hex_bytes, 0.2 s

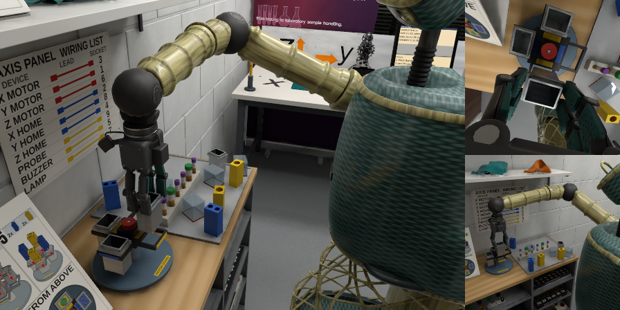R -165 448 629, 0 100 1, 30 -1 95, 56. Camera 653, 2 48 88, 100 -3 0

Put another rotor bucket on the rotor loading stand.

7E17DB89E8067F97F6954
